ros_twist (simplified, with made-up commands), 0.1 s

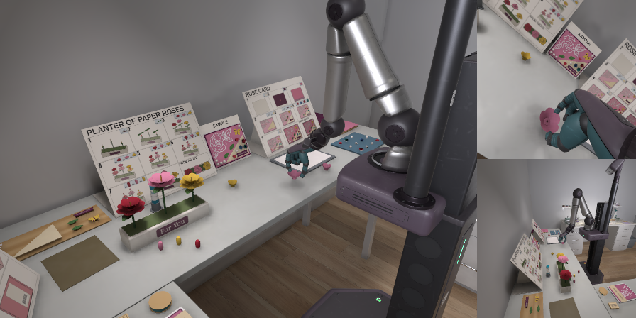R 391 14 52, 2 0 -100, 100 5 2, 24, tips 15 19 124, 15 72 126, 7 44 72, -10 40 64, -22 39 57. Base. Camera -281 906 645, 67 -60 -44, -68 -74 -2

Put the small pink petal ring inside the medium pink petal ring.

twist: {linear: {x: 0.052, y: 0.228, z: 0.002}, angular: {x: -0.02, y: 0.01, z: 0.31}}
gripper: {position: 0.021}
thumb: {thumb_x: 0.000, thumb_y: 0.000, thumb_z: 0.000}
index: {index_x: 0.000, index_y: 0.000, index_z: 0.000}
middle: {middle_x: 0.000, middle_y: 0.000, middle_z: 0.000}
ring: {ring_x: 0.000, ring_y: 0.000, ring_z: 0.000}
little: {little_x: 0.000, little_y: 0.000, little_z: 0.000}
cmd_vel: {linear: {x: 0.000, y: 0.000}, angular: {z: 0.00}}
